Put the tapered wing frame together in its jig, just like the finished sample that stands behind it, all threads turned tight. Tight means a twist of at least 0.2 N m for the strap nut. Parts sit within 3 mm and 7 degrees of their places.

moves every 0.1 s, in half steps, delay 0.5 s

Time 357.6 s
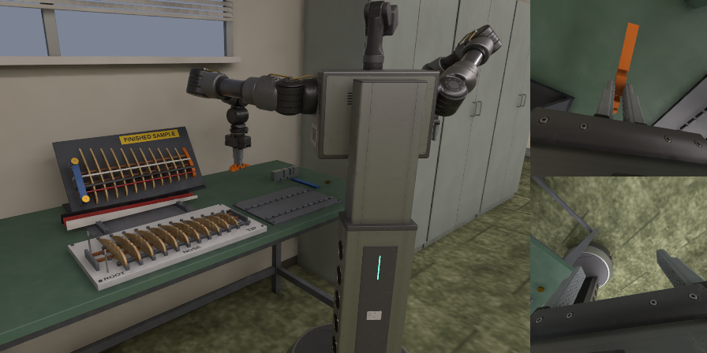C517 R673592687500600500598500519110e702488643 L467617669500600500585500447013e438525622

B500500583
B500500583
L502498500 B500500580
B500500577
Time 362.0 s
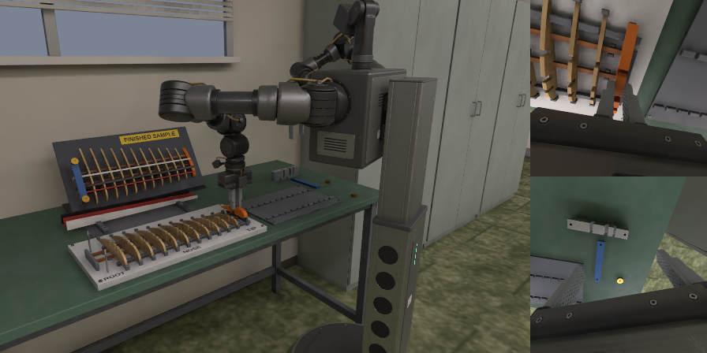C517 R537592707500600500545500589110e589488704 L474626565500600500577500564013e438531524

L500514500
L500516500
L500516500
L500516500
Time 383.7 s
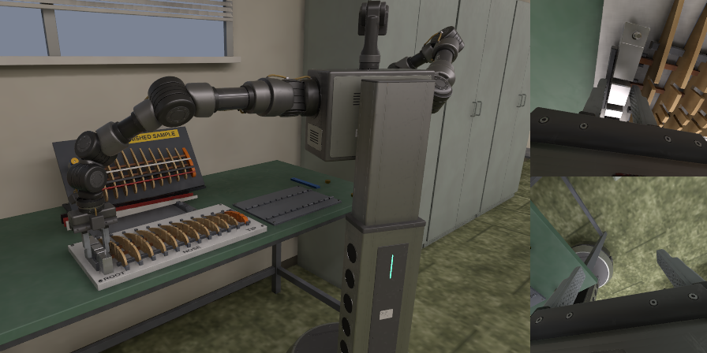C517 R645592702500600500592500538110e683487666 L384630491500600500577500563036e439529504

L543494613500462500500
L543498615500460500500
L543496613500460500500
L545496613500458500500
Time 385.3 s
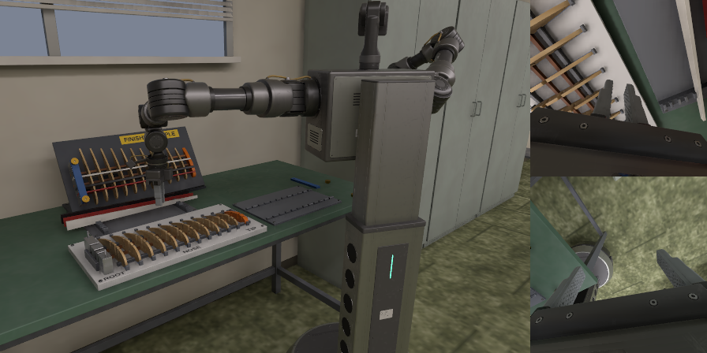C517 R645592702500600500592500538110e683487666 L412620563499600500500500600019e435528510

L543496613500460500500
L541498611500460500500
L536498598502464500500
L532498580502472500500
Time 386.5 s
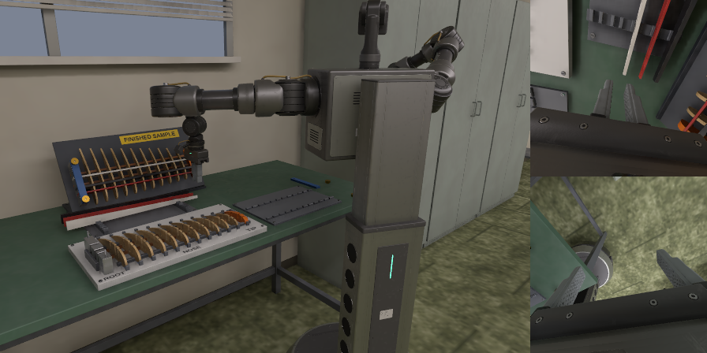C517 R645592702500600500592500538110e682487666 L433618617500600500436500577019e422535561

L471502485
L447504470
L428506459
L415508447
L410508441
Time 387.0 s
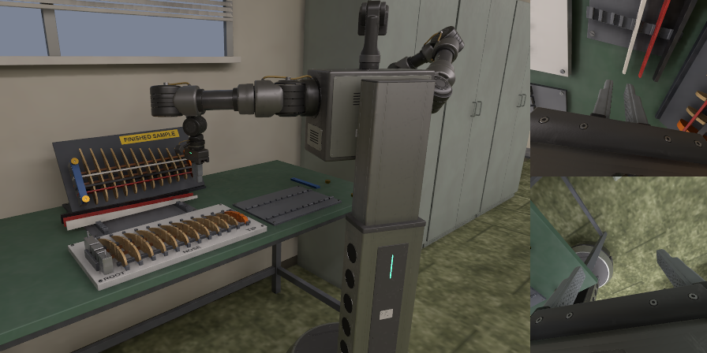C517 R645592702500600500592500538110e683487666 L433618618500600500436500577019e422535561

L412506435
L417506431
L421508428
L423508424
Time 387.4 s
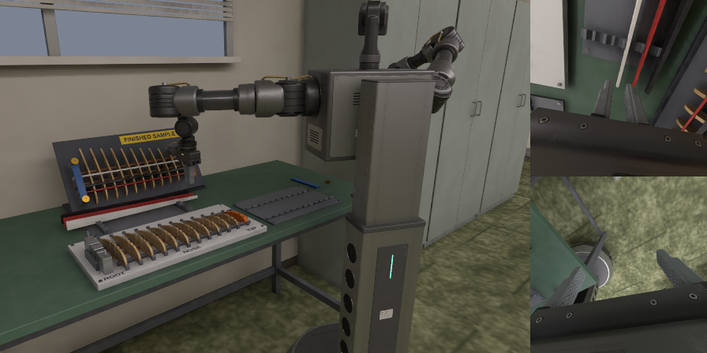C517 R645592702500600500592500538110e683487666 L424619613500600500436500577019e422534556

L431506423
L436506421
L447506430
L460504442
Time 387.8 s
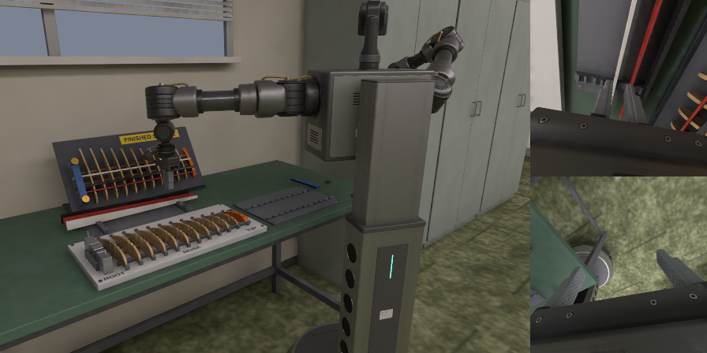C517 R645592702500600500592500538110e683487666 L406621600501600500436500577019e423534546

L474502461
L482502476
L491502489
hold
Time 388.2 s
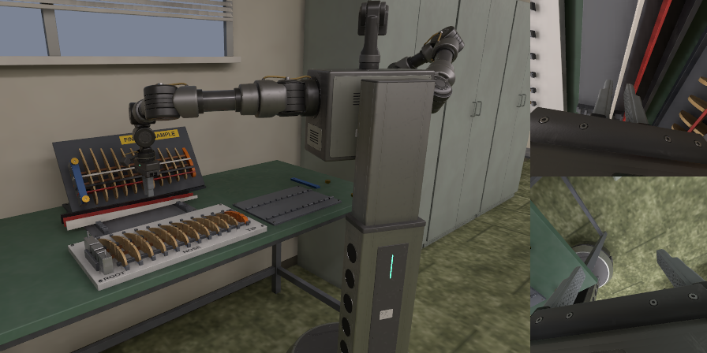C517 R645592702500600500592500538110e683487666 L392622585500600500436500577019e424533538

hold
hold
L493498511
L482498522
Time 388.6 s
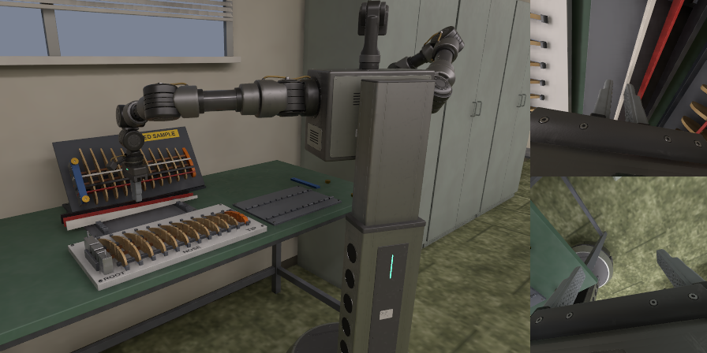C517 R645592702500600500592500538110e683487666 L385623576500600500436500577019e425533535

L466500543
L457506552
L466524543
L479542524500500500500
L491550507
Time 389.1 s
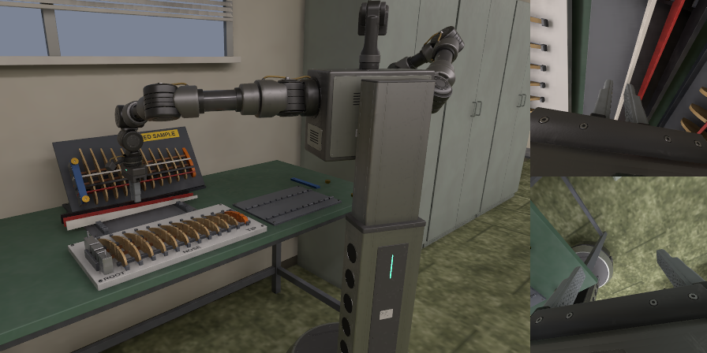C517 R645592702500600500592500538110e683487666 L384623576500600500436500577019e424533536

L498546502
L500536498e499506510
L500524500
L500510502
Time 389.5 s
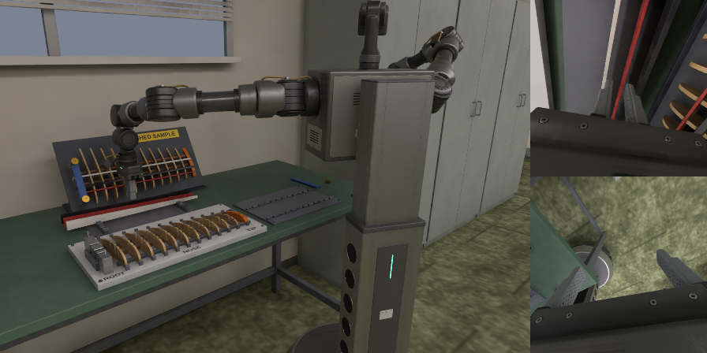C517 R645592702500600500592500538110e683487666 L377625585500600500436500577019e422536549

hold
L500500498
L500500498500500500481
hold
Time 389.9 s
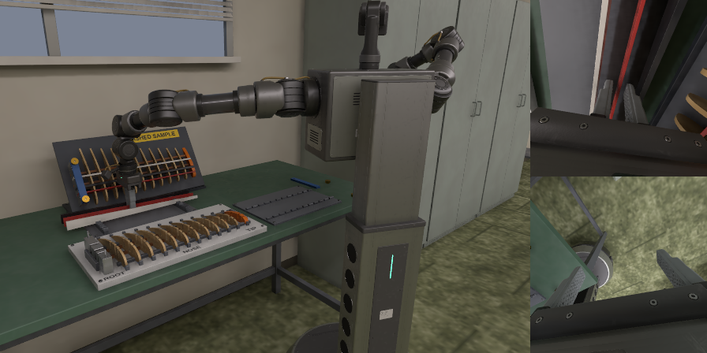C517 R645592702500600500592500538110e683487666 L376634585500600500436500577019e422539554

hold
hold
hold
hold
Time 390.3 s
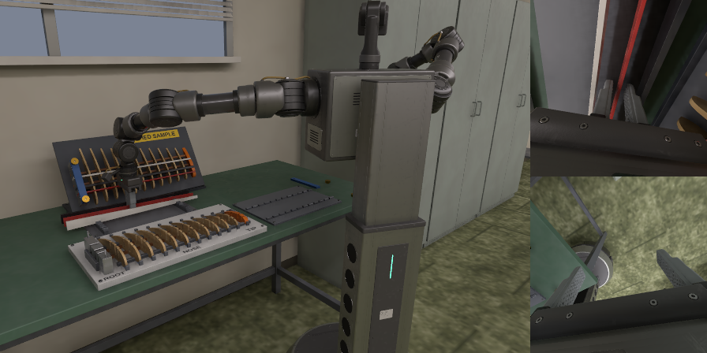C517 R645592702500600500592500538110e683487666 L376635586500600500436500577019e422539555

L500486500
L500472500
L504450496
L513436487
L532440459
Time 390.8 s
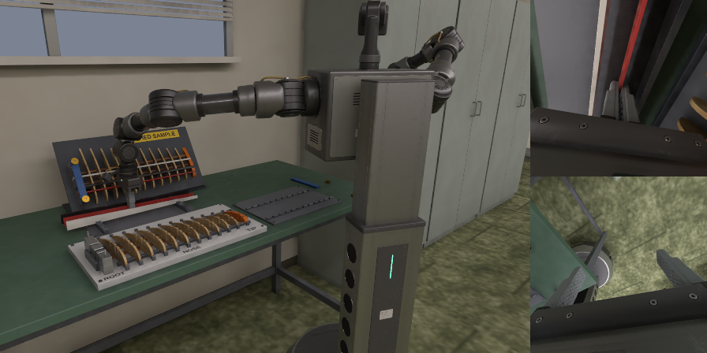C517 R645592702500600500592500538110e683487666 L376635586500600500436500577003e422539555

L555458431
L569474415
L575480411
L575482411e541464390
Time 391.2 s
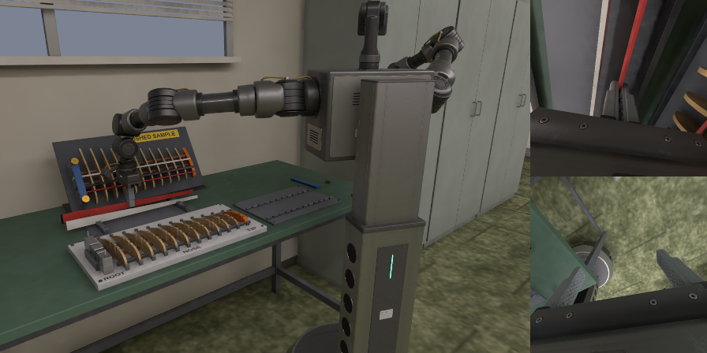C517 R645592702500600500592500538110e683487666 L376630585500600500436500577003e422537552

L575480413e544450404
L575478411
L573480413
L573482411
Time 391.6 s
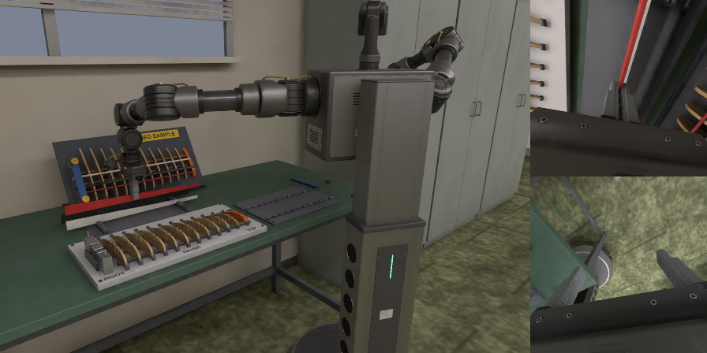C517 R645592702500600500592500538110e683487666 L386621574499600500436500577003e425533533

L573486411
L575496411
L575506411e574486425
L573512413e576496429
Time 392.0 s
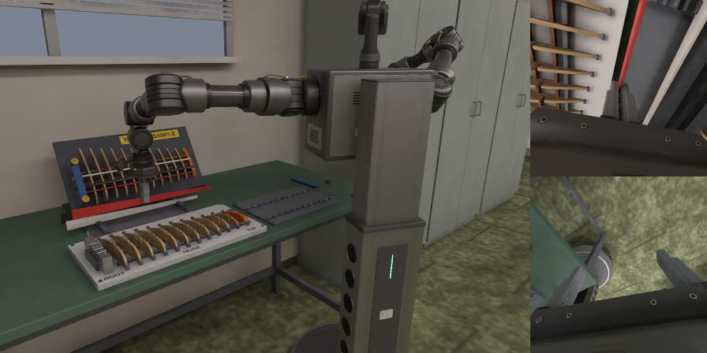C517 R645592702500600500592500538110e682487666 L400617557500600500436500577003e434524512

L569516417
L562520428
L548522443
L529520467
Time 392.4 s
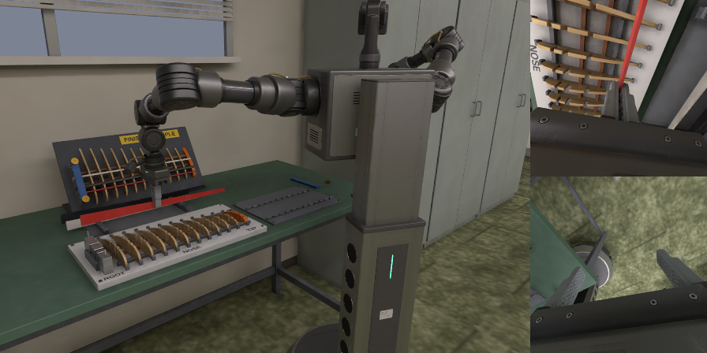C517 R645592702500600500592500538110e683487666 L415615539500600500436500577003e447518495

L514520485
L505514494
hold
hold
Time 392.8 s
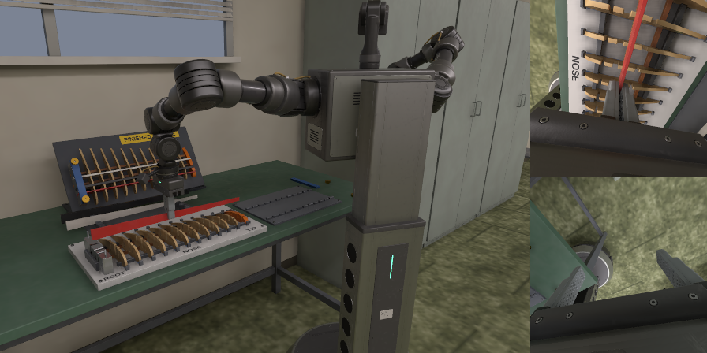C517 R645592702500600500592500538110e683487666 L429618523500600500436500577003e461517482

hold
L500498502
L498500504
L498508504
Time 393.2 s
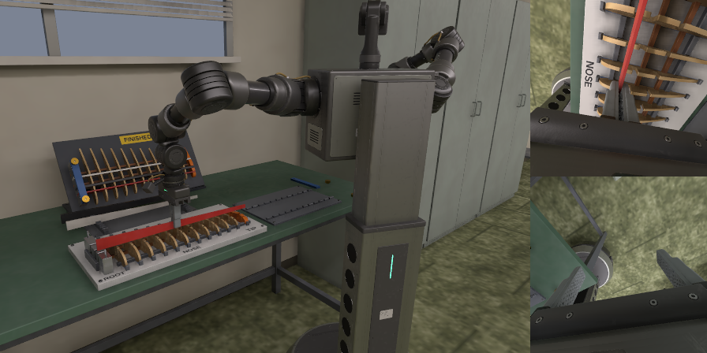C517 R645592702500600500592500538110e683487666 L433622518500600500436500577003e465518480

L498514500
L500518500
L500520498
L502522500
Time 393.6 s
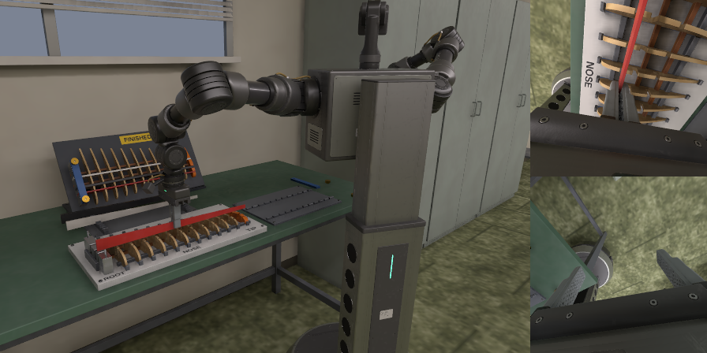C517 R645592702500600500592500538110e683487666 L433622518500600500436500577003e465518480

L502524502e498520498
L502524502e496524502
L500524502
L500528500
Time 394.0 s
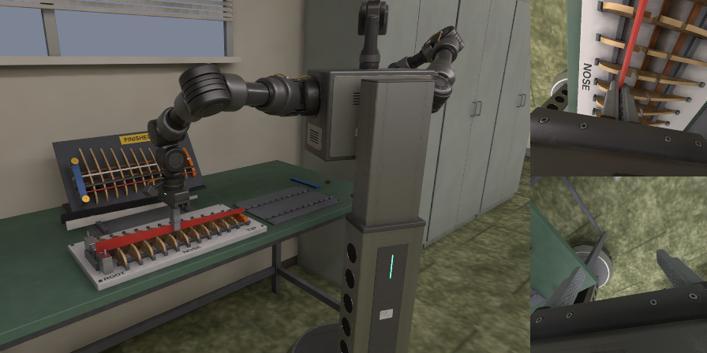C517 R645592702500600500592500538110e683487666 L432625518499600499436500577003e464520480

L500534500
hold
L500534500
L500534500
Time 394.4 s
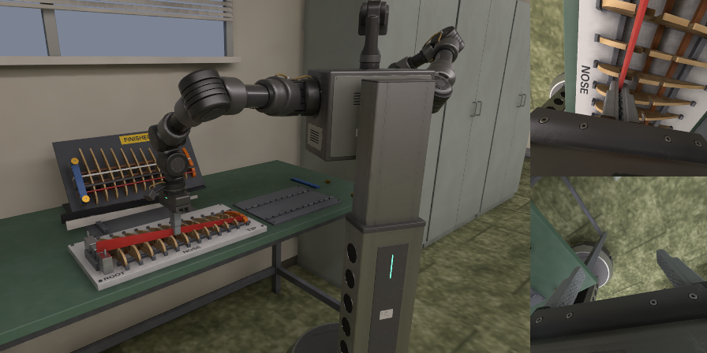C517 R645592702500600500592500538110e683487666 L432628518499600499436500577003e463523480

hold
hold
L500524500
L500516500
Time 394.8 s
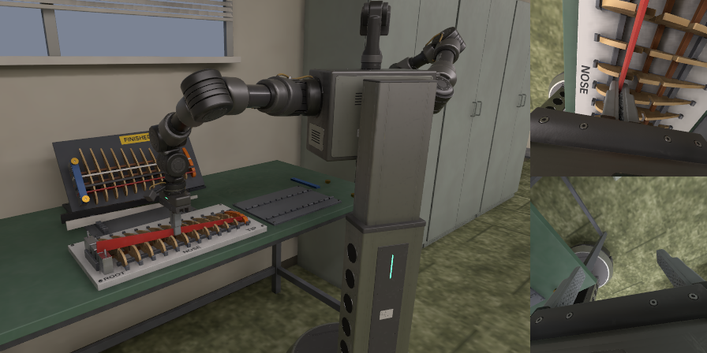C517 R646592702500600500592500538110e683487666 L432628518498600500436499577003e463523480

L500504500
L500492500
L500480500
L500470500
L502470500
L500478500
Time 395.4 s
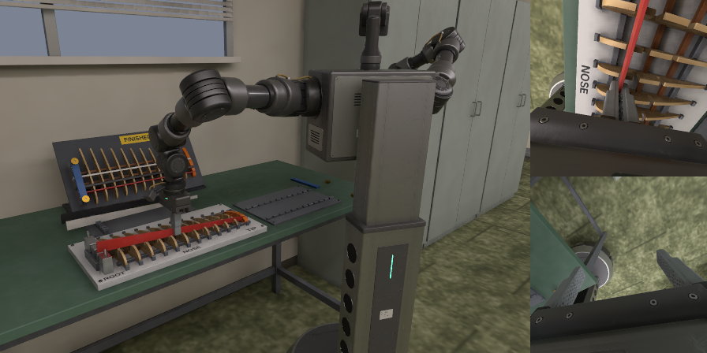C517 R645592702500600500592500538110e683488665 L432628518499600500436500577003e463523480

L500490500
hold
L500500500
hold
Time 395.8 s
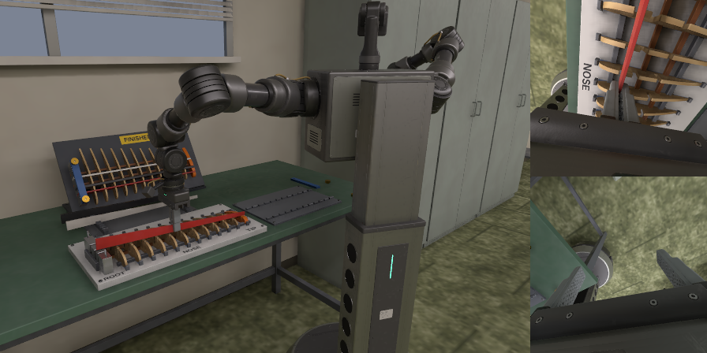C517 R645591702500600500592500538110e683487665 L432624518500600500436500577003e464520480

hold
L500508500
L500516500
L500520500e496518500
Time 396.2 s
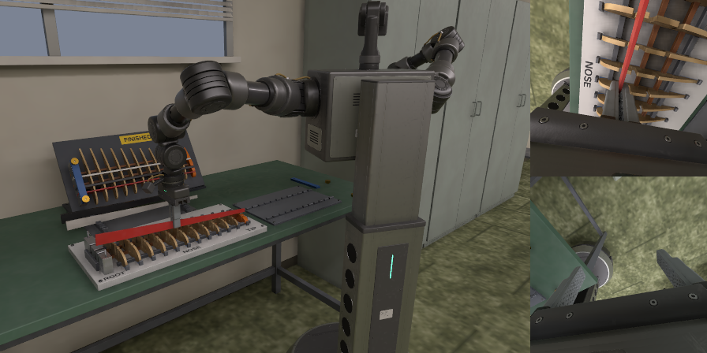C517 R645592702500600500592500538110e683487665 L432622518500600500436500577003e465518480

L500520500e498520498
L500522500
L500522500
L500522500
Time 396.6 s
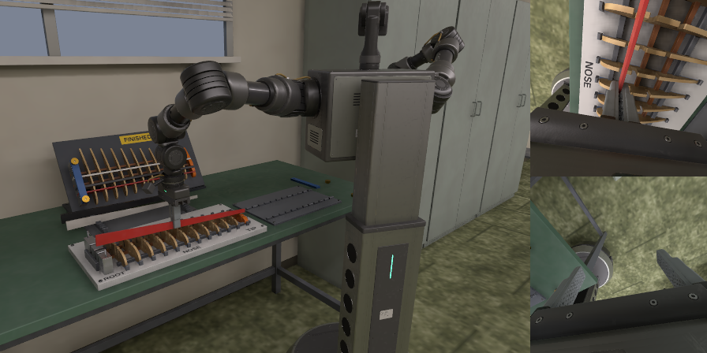C517 R645592702500600500592500538110e683487665 L432623518500600500436500577003e465518480

L502522500
L502528502
L500534500
hold
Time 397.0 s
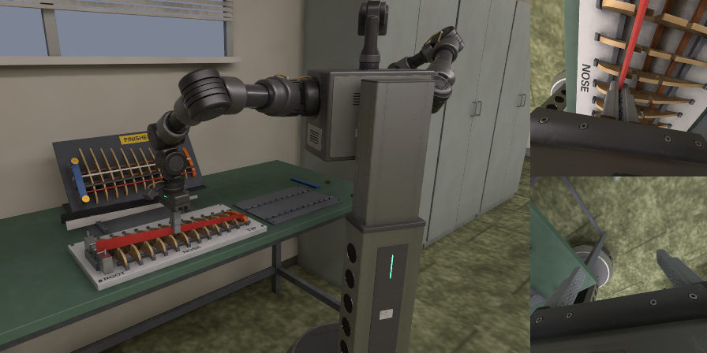C517 R645592702500600500592500538110e683487666 L432627518500600500436500577003e464522480

L500534500
hold
hold
L500534500500500498510
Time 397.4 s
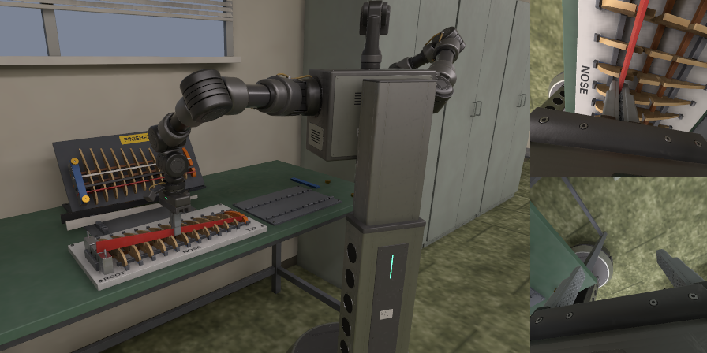C517 R646592702500600500592500538110e683487666 L432628518499600500436499577003e463523480

L500534500500500498508
L500534500500500496500
hold
L500490500
L506472501
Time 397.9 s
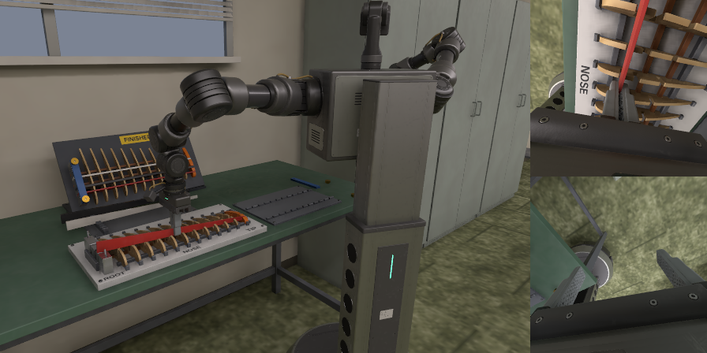C517 R646592702500600500592500538110e683487666 L432628518499600500436499577003e463523480

L504460500
L500458500
L485462513
L466470537e470492523
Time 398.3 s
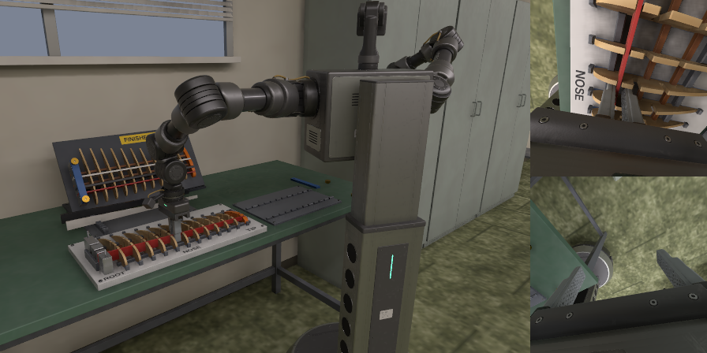C517 R644591702501600500592499538110e683487665 L432633518500600500436500577011e462526481

L447480565500500500508e441504544
L431488583e426512559
L424494591e418514572
L422494591e422516578
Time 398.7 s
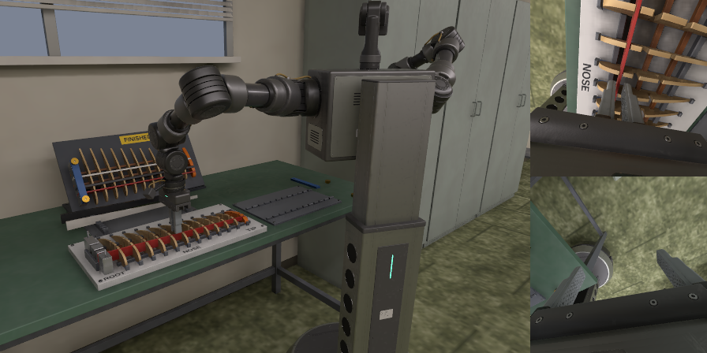C517 R645592702500600500592500538110e683487666 L432625519500600500436500577011e464521480

L422494593e425518583
L424494593e431518585
L424494593e437520588
L422494593500498502500e442516595
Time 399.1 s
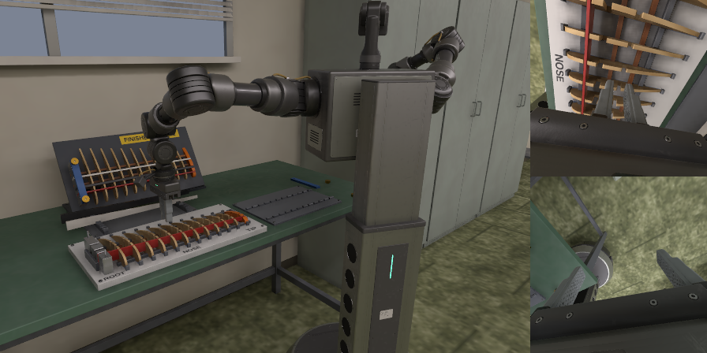C517 R645592702500600500592500538110e683487666 L421621531500600500436500577019e454521488

L424494591e448514599
L427496589e454522596
L431494581500500500500
L441496570
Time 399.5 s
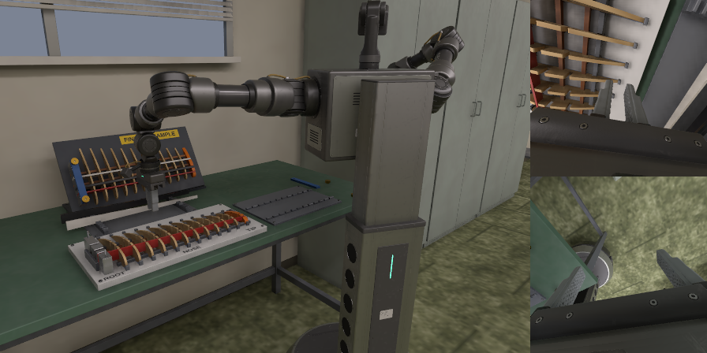C517 R645591702500600500592500538110e683487666 L406620550500600500436500577019e439524504

L454496554
L470498535
L484498518
hold
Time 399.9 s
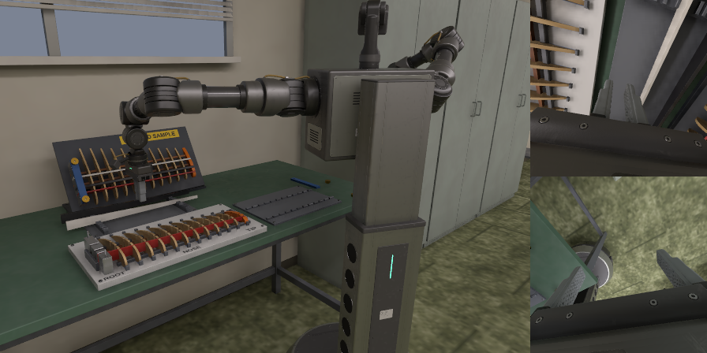C517 R645592702500600500592500538110e683487666 L391619568500600500435500576019e429527523

hold
hold
hold
hold
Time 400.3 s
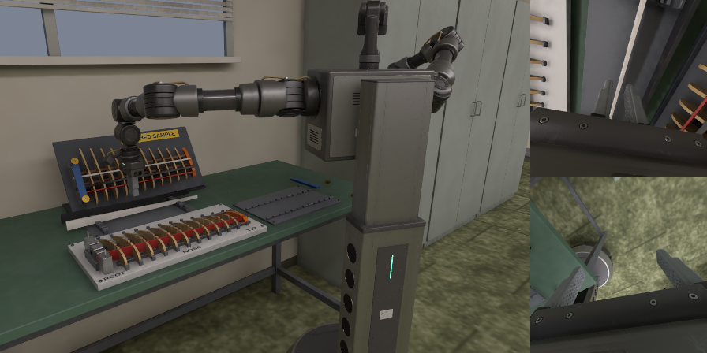C517 R645592702500600500592500538110e683487666 L382618578501600500435501576019e424532538

hold
L498500498
hold
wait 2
L493502511
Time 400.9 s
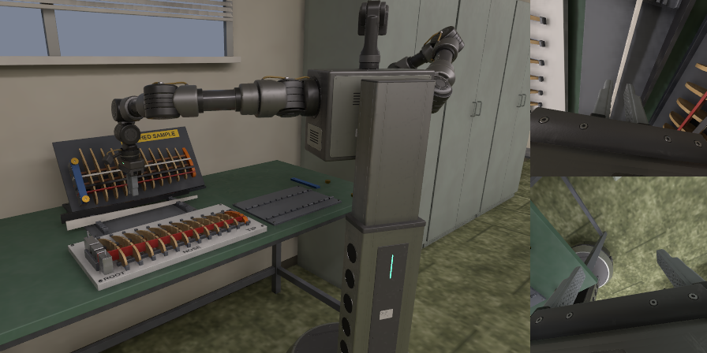C517 R645592702500600500592500538110e683487666 L382618578500600500435500576019e424533539

L484504522
L468508541
L456512554
L456520560500502500500
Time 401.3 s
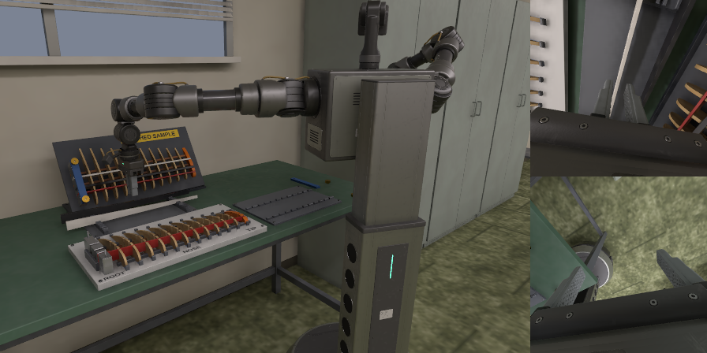C517 R645592702500600500592500538110e683487666 L382618578500600500435500576019e424533539

L461526552
L475538532e504520579
L489548513e504516543
L496550500
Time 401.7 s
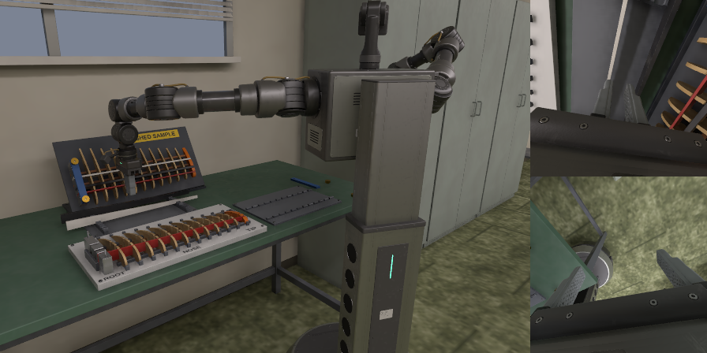C517 R645592702500600500592500538110e683487666 L377619583500600500435500576019e423535545

L500544498
L498534498
L500524502
L500512502
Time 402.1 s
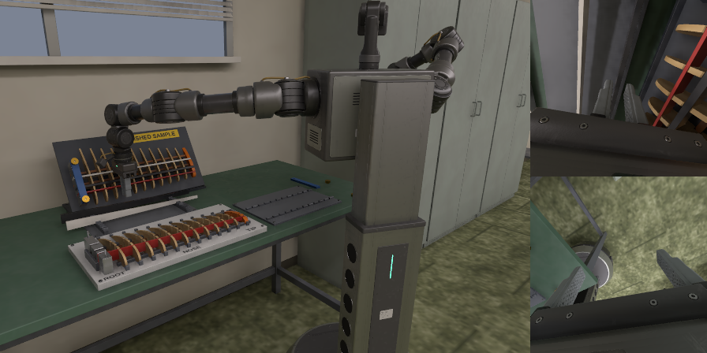C517 R645592702500600500592500538110e683487666 L371625592500600500436500577019e422540565

L500504500
L500500498
L500500498500500500481
hold
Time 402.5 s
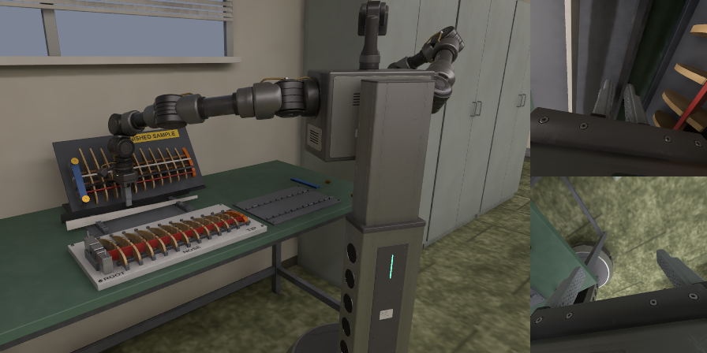C517 R645592702500600500592500538110e683487665 L370634592500600500436500577019e423544568

hold
hold
hold
hold
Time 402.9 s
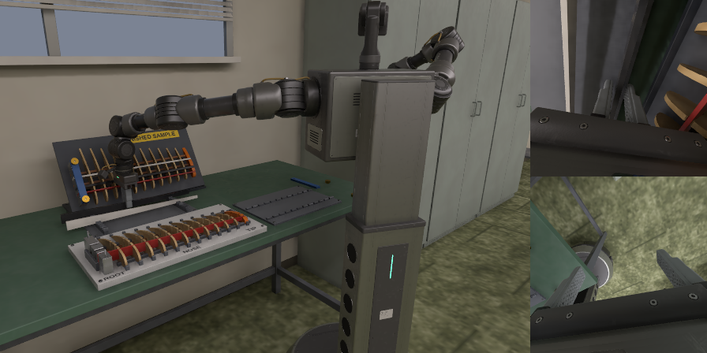C517 R645592702500600500592500538110e683487665 L371635592500600500436500577019e423545569

L500486500
L502470498
L507452491
L520442478
L539450452
L557464429
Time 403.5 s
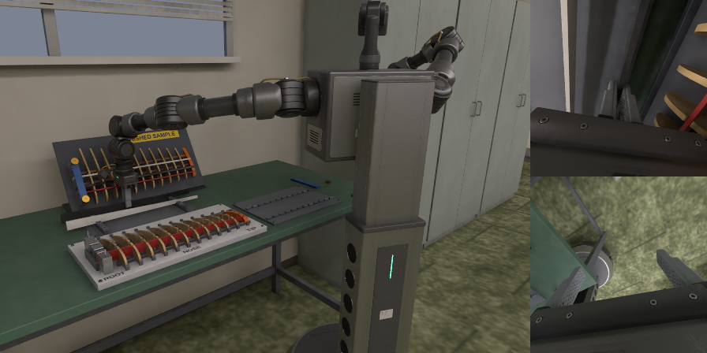C517 R645592702500600500592500538110e683487666 L370635592500600500436500577007e423545569

L571474413
L575476411
L578478409
L575478411
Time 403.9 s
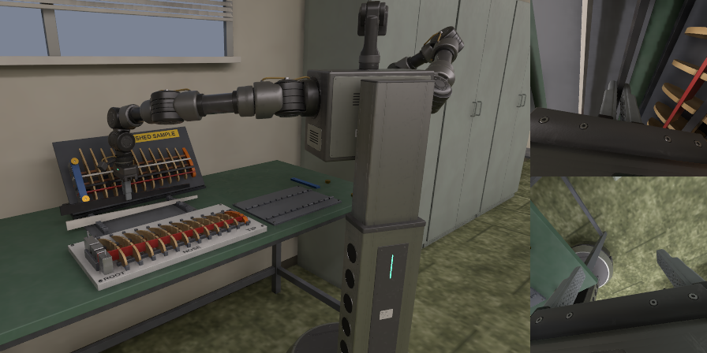C517 R645592702500600500592500538110e683487665 L373625589500600500436500577007e422540562

L575478411
L575478411
L576480409
L576482409
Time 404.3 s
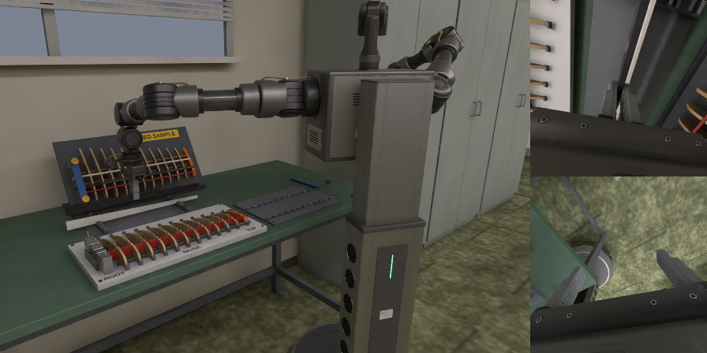C517 R645592702500600500592500538110e683487666 L386620573499600500436500577007e425532534

L575486411500500500500
L576494409
L573506413
L571516415
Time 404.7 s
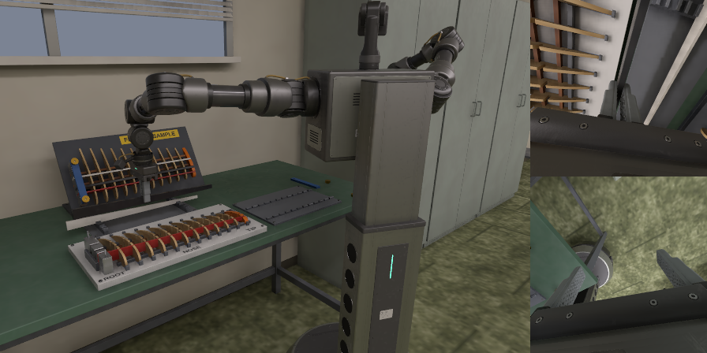C517 R645592702500600500592500538110e683487666 L401616555500600500436500577007e433525513

L562522426e564500442
L550524441
L532524461
L516522482
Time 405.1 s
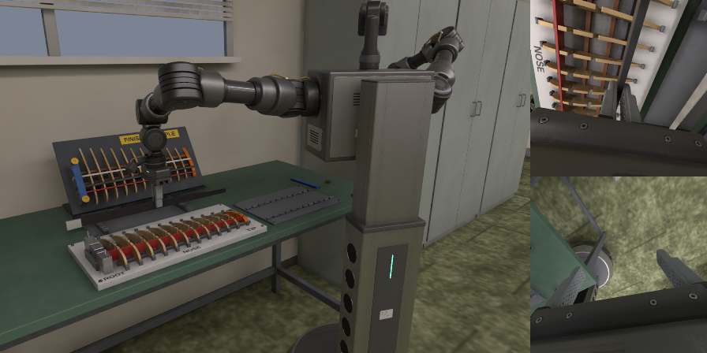C517 R645592702500600500592500538110e683487666 L416614537499600500436500577007e447518496

L505514494
hold
hold
hold
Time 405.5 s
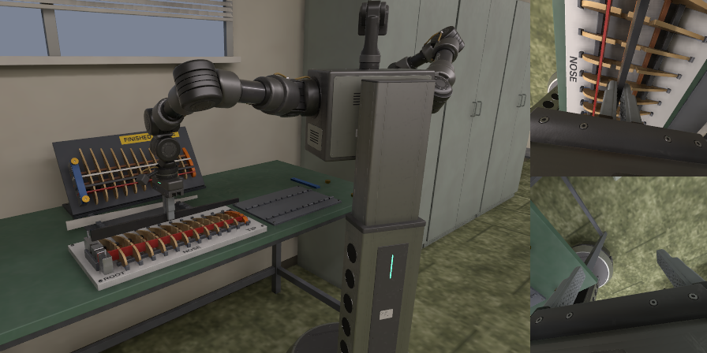C517 R645592702500600500592500538110e683487666 L428619524500600500436500577007e459517484

L500506500
L500514500
L500520500
L500520500
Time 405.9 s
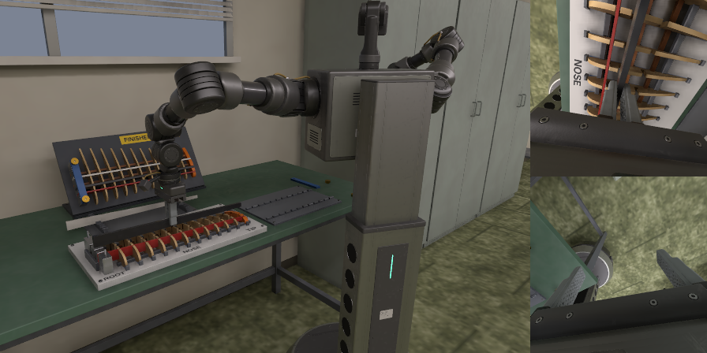C517 R645592702500600500592500538110e683487666 L429621522500600500436500577007e461518483

L500522500
L500522500
L500522500
L500520500
